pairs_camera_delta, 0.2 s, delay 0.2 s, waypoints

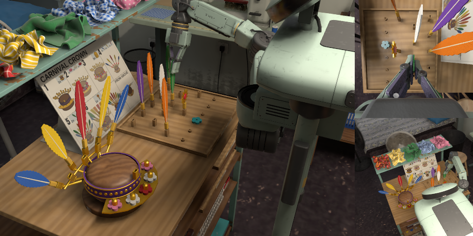R -15 -189 1543, -16 95 26, -90 -25 35, 1. Base. Camera 874, 1 -83 -56

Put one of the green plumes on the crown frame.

position x=+1 y=-29 z=-27 grip=-1 | base forward=+0 left=+0 turn_left=+0.0
